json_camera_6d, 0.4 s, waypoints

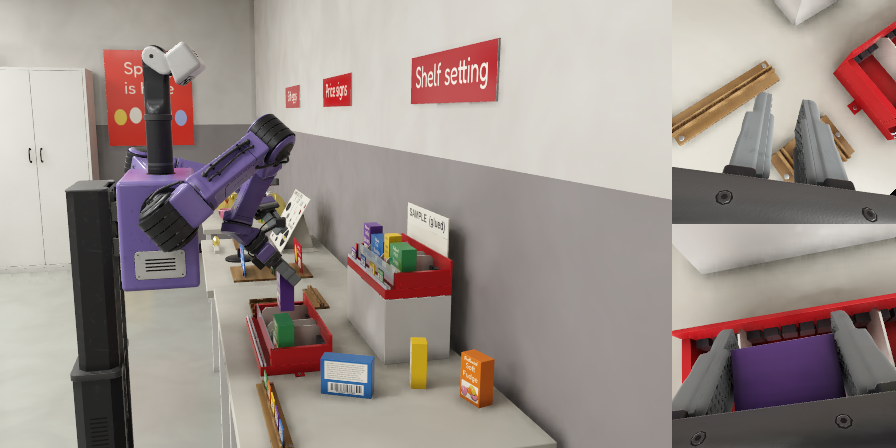R -120 142 1707, 68 68 28, 23 17 -96, 69. L -182 18 2041, 60 77 -24, -52 15 -84, 20. Base. Camera 628, 0 -98 -18
{"right": {"position": [-0.120, 0.142, 1.707], "rotation": [0.698, -0.715, 0.045, 0.233, 0.166, -0.958], "gripper": 0.069}, "left": {"position": [-0.182, 0.018, 2.041], "rotation": [0.607, -0.624, -0.492, -0.525, 0.150, -0.838], "gripper": 0.020}, "base": [0.000, 0.000, 0.000]}

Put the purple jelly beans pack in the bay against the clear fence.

{"right": {"position": [-0.167, 0.132, 1.801], "rotation": [0.698, -0.715, 0.034, 0.224, 0.173, -0.959], "gripper": 0.064}, "left": {"position": [-0.182, 0.018, 2.041], "rotation": [0.607, -0.624, -0.492, -0.525, 0.150, -0.838], "gripper": 0.020}, "base": [0.000, 0.000, 0.000]}
